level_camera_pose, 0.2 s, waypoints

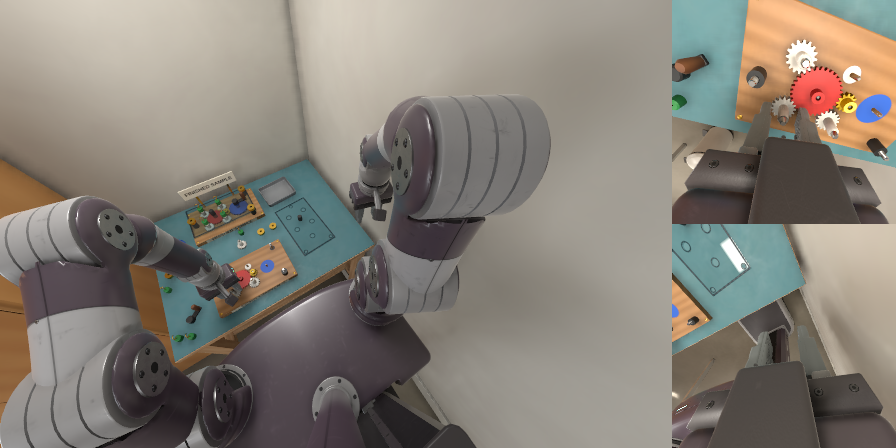R 85 521 350, 1 100 0, 97 -1 26, 36. L -329 713 191, 0 100 0, 78 0 62, 34. Base. Camera 766, 0 85 52, 100 0 0
R521630337501600500597499526036 L418678298500600500578500562034 B500500500

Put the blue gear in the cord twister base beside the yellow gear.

L415673299500600500579500562034
